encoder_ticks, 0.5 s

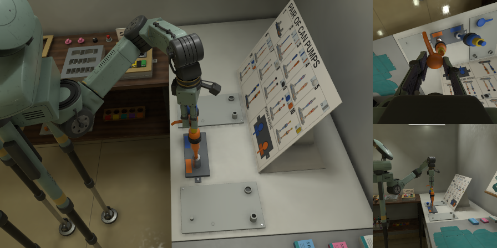R joints -36 111 61 103 -120 -111 126, 604 -150 307, 0 -1 -100, 41 91 -1, 36. Torso joints 621. Base. Camera 505 -793 1053, 8 64 -77, 98 -20 -7
1638,3316,2737,3224,684,787,3477,36,621,0,0,2048

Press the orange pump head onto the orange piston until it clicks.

1601,3310,2744,3239,691,794,3565,20,620,0,0,2048
